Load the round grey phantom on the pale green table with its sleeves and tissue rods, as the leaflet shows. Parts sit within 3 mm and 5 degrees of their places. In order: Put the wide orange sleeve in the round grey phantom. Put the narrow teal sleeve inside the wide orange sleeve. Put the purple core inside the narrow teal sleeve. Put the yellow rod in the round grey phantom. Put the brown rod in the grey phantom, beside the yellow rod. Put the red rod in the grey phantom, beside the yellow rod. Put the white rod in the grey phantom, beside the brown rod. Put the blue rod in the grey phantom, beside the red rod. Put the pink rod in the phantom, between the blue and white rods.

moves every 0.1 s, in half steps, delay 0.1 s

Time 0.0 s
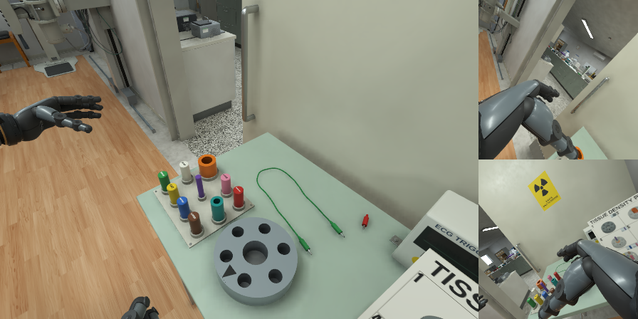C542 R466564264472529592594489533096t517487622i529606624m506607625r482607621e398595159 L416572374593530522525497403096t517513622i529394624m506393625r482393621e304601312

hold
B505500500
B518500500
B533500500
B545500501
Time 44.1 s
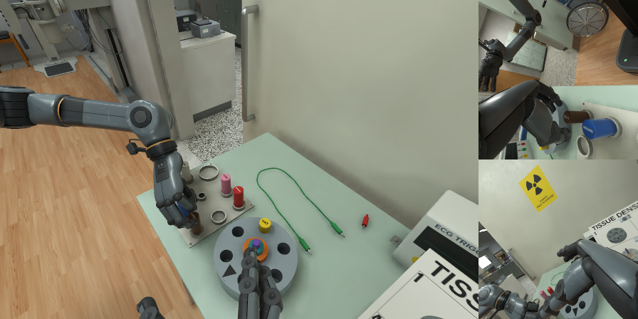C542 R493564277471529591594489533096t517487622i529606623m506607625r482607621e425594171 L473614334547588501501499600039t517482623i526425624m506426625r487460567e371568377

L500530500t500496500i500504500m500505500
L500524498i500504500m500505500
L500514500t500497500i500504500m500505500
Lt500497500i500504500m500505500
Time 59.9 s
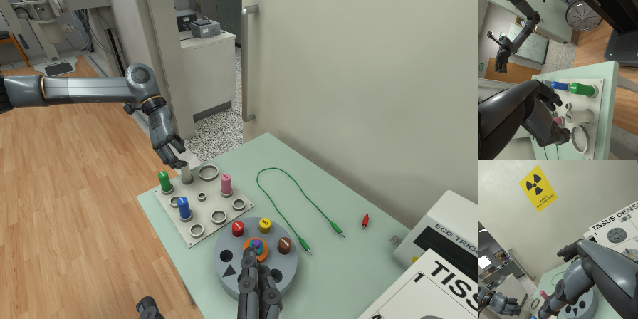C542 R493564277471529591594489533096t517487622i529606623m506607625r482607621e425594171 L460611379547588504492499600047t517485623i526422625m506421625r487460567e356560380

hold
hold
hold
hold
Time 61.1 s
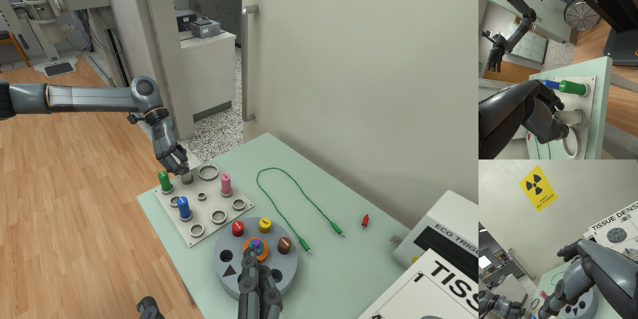C542 R493564277471529591594489533096t517487622i529606623m506607625r482607621e425594171 L460618379547588504492499600028t517477623i525433625m506433625r487460567e357563379

Lt500496500i500505500m500505500
L500500500t500496500i500505500m500505500
Lt500499500i500501500m500501500
Lt501486496i500506498m500506497r500500499
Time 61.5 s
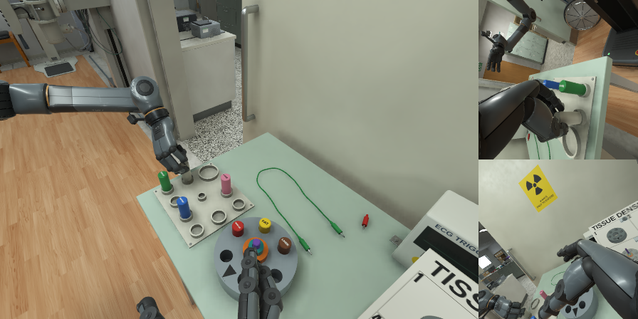C542 R493564277471529591594489533096t517487622i529606623m506607625r482607621e425594171 L460618378547588504492499600022t517475624i525437625m506436625r487460567e357563379

Lt503472490i499512495m500512494r500500497
Lt504464485i499518493m500517491
L500496500t504466486r500500497
L500482498t504466486i498519493m500518492r500500497
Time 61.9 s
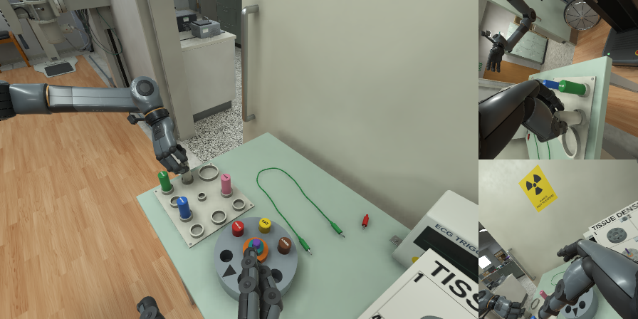C542 R493564277471529591594489533096t517487622i529606623m506607625r482607621e425594171 L460618378547588504492499600018t517472623i525437624m506437624r487460563e357563379

L500462498r500500497
L502436496r500500497
L505414492
L520408474500504500500m500518491r500499497
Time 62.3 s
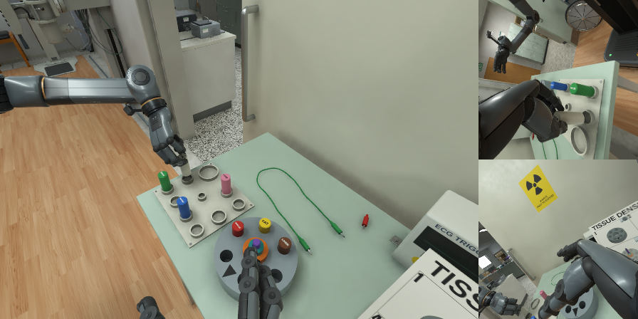C542 R493564277471529591594489533096t517487622i529606623m506607625r482607621e425594171 L460606378547588505492499600018t516472623i525437624m506437625r487460560e356558381

L534416455500506500500
L549442438500508500500
L560466425500510500500r500499499
L565486416500510500500
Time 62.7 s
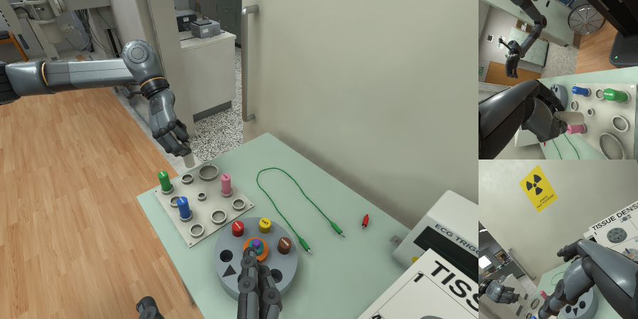C542 R493564277471529591594489533096t517487622i529606623m506607625r482607621e425595171 L472592363547588502499499600018t516472623i525438624m506437625r487458557e366556382

L567494414498510500500
L565498414498510500500
L565500414500510500500e581516479
L565500414500510500500e584516473
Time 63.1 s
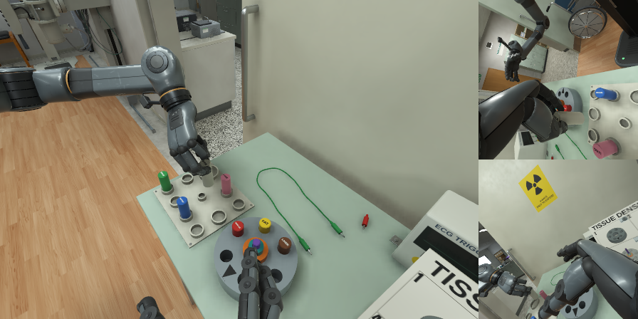C542 R493564277471529591594489533096t517487622i529606623m506607625r482607621e425595171 L486592344546589498507499600018t516472623i525438624m506437625r487458557e383559379

L565500414500510500500e582510469
L565498414500510500500e583504463
L565498414500510500500
L565498414500508500500
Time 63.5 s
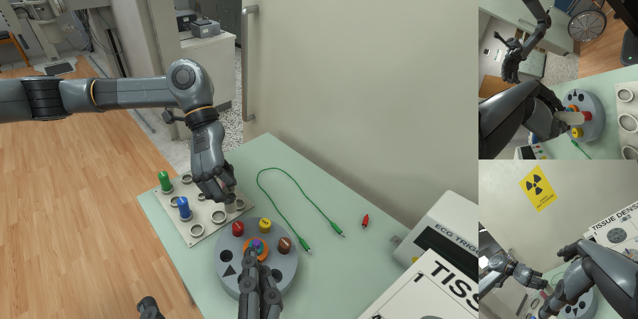C542 R493564277471529591594489533096t517487622i529606623m506607625r482607621e425594171 L500592325545589494514499599018t516472623i525438624m506437625r487458557e401560371

L565500414500508500500
L565502414500506500500
L562506419500504500500
L551526432
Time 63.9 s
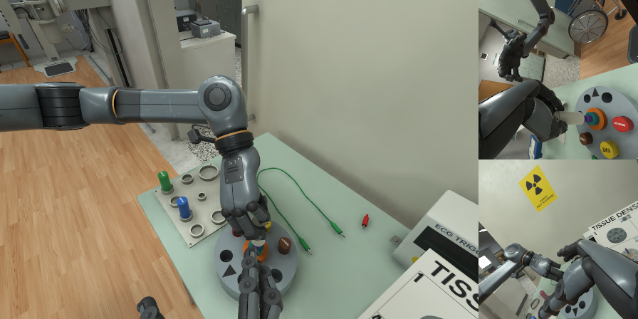C542 R493564277471529591594489533096t517487622i529606623m506607625r482607621e425594171 L512593309544589493518499598018t516472623i525438624m506437625r487458557e417558358

L538548449
L520554474
L507544493
L500530500t506465485r500499499
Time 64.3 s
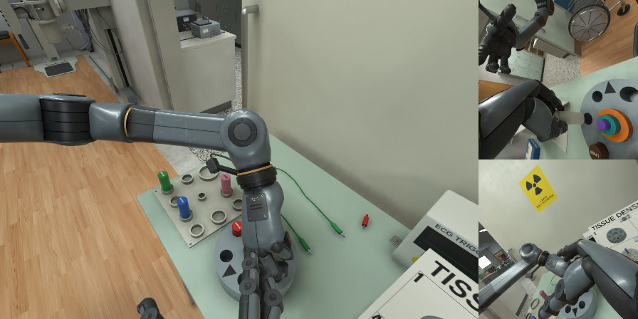C542 R493564276471529591594489533096t517487622i529606623m506607625r482607621e425594171 L518603302545589493518499598018t516472623i525438624m506437625r487458557e422561350

L498516500
L498506500
hold
hold
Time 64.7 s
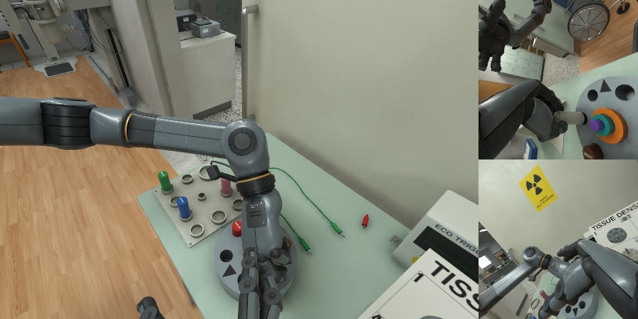C542 R493564277471529591594489533096t517487622i529606623m506607625r482607621e425594171 L518605302545589493518499598018t517472623i525437625m506437625r486457556e421562350

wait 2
L500502502
L502504502
L500506502
hold
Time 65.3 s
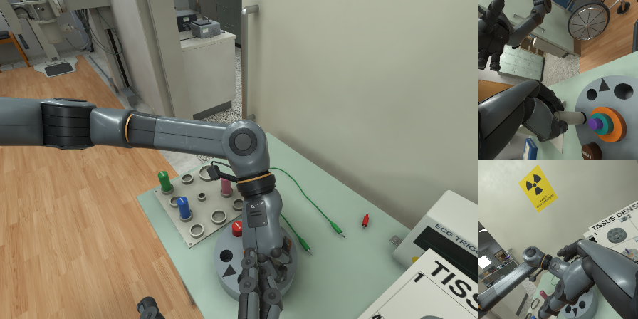C542 R493564277471529591594489533096t517487622i529606623m506607625r482607621e425594171 L518607302545589493518499598018t517472623i525437625m506437625r486457556e422562350

L500504502500500502500
L500506500
L500512500
L500518500
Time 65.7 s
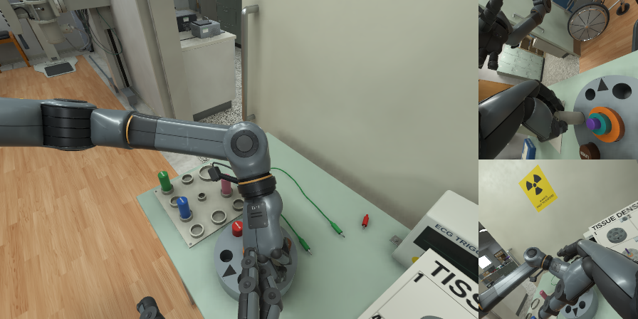C542 R493564277471529591594489533096t517487622i529606623m506607625r482607621e425594171 L518608302544589493518499598018t517472623i525437625m506437625r486457556e422562349

L500526500
L500530500
L500534500
L500532500
